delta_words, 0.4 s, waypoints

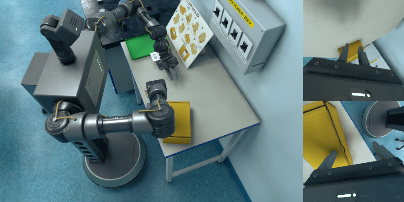R -25 1148 583, 1 100 0, -100 1 5, 110. L 76 1143 847, 34 70 -63, 80 -57 -19, 28. Base. Camera 2121, -5 86 51, 100 5 0

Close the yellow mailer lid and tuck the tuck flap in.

R right 5 up 16 near 6 tipaway 0 open 1 L left 76 down 9 away 85 tipaway 1 ccw 9 tipright 19
